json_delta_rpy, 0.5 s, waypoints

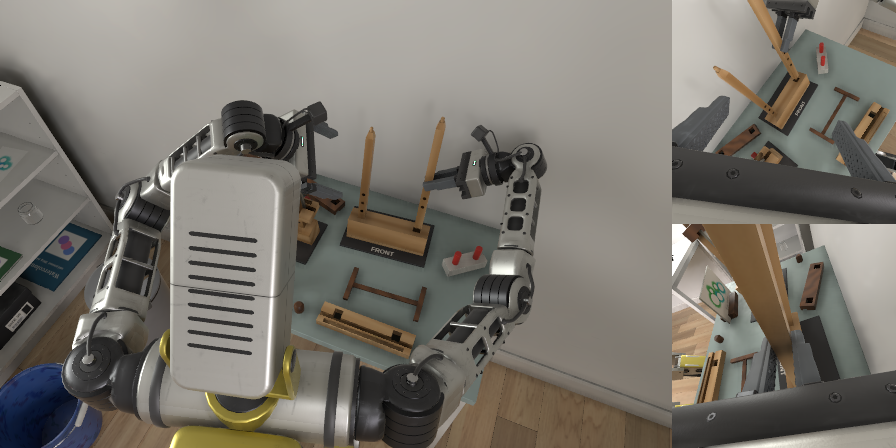R 572 -272 212, 9 87 -49, 96 -20 -17, 17. L 447 -70 381, 38 -58 -72, -92 -17 -36, 110. Base. Camera -148 -152 1006, 59 8 -80, 11 -99 -1

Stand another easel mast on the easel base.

{"right": {"position": {"x": -2.5, "y": 2.3, "z": -18.7}, "rotation": {"roll": 0.1, "pitch": 0.1, "yaw": -0.1}, "grip": 0.00}, "left": {"position": {"x": 0.4, "y": 0.3, "z": 0.4}}, "base": {"forward": -0.2, "left": 0.0, "turn_left": 0.0}}
